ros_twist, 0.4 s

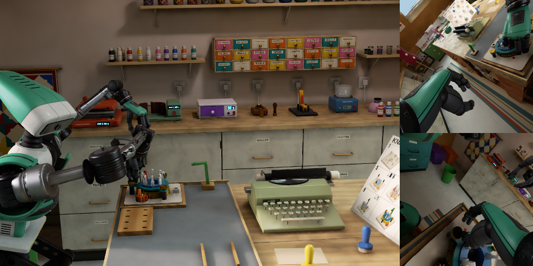R 406 165 84, 0 0 -100, -34 94 0, 22, tips 11 31 122, 23 68 125, 6 68 125, -10 43 56, -22 42 51. L 417 433 201, -1 0 -100, -91 41 1, 29, tips 15 -25 125, 23 -69 126, 6 -69 125, -10 -40 66, -21 -39 59. Base. Camera 527 -1713 701, 7 97 -23, 100 -8 -2

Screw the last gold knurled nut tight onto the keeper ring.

right_twist: {linear: {x: -0.029, y: -0.031, z: 0.000}, angular: {x: 0.00, y: 0.00, z: 0.00}}
right_gripper: {position: 0.032}
right_thumb: {thumb_x: 0.010, thumb_y: -0.008, thumb_z: 0.002}
right_index: {index_x: 0.000, index_y: 0.000, index_z: 0.000}
right_middle: {middle_x: 0.000, middle_y: 0.000, middle_z: 0.000}
right_ring: {ring_x: 0.000, ring_y: 0.000, ring_z: 0.000}
right_little: {little_x: 0.000, little_y: 0.000, little_z: 0.000}
left_twist: {linear: {x: 0.000, y: 0.000, z: 0.000}, angular: {x: 0.00, y: 0.00, z: 0.00}}
left_gripper: {position: 0.029}
left_thumb: {thumb_x: 0.000, thumb_y: 0.000, thumb_z: 0.000}
left_index: {index_x: 0.000, index_y: 0.000, index_z: 0.000}
left_middle: {middle_x: 0.000, middle_y: 0.000, middle_z: 0.000}
left_ring: {ring_x: 0.000, ring_y: 0.000, ring_z: 0.000}
left_little: {little_x: 0.000, little_y: 0.000, little_z: 0.000}
cmd_vel: {linear: {x: 0.000, y: 0.000}, angular: {z: 0.000}}
